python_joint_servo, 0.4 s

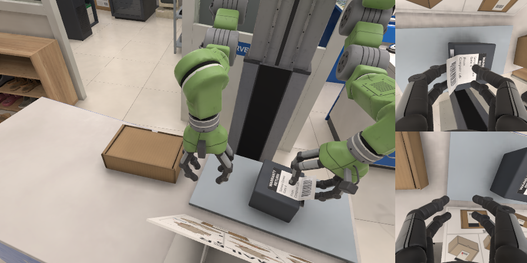R joints -7 5 49 56 136 138 39, 552 -104 123, 0 14 -99, -15 98 14, 43, tips 19 -29 147, 18 30 147, -18 29 146, -18 -29 146. L joints 2 -15 68 53 149 137 -144, 488 126 116, -4 -34 -94, -10 -93 34, 40, tips 18 28 147, 18 -28 147, -18 -28 147, -18 28 147. Torso joints 817. Base. Camera 890 -39 573, -70 -21 -68, -33 94 6
right.servo_j([-0.124, 0.089, 0.852, 0.969, 2.373, 2.408, 0.672])
right.gripper.move(0.043)
right.move_thumb(0.019, -0.029, 0.147)
right.move_index(0.018, 0.030, 0.147)
right.move_middle(-0.018, 0.029, 0.146)
right.move_ring(-0.018, -0.029, 0.146)
left.servo_j([0.033, -0.269, 1.187, 0.921, 2.607, 2.384, -2.508])
left.gripper.move(0.040)
left.move_thumb(0.018, 0.028, 0.147)
left.move_index(0.018, -0.028, 0.147)
left.move_middle(-0.018, -0.028, 0.147)
left.move_ring(-0.018, 0.028, 0.147)
torso.move(0.817)
base.move(0.000, 0.000, 0.000)

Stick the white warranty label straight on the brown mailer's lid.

right.move_thumb(0.019, -0.030, 0.147)
right.move_middle(-0.018, 0.029, 0.147)
left.servo_j([0.033, -0.269, 1.191, 0.919, 2.604, 2.391, -2.511])
left.gripper.move(0.037)
left.move_thumb(0.018, 0.025, 0.147)
left.move_index(0.018, -0.025, 0.147)
left.move_middle(-0.018, -0.025, 0.147)
left.move_ring(-0.018, 0.025, 0.147)
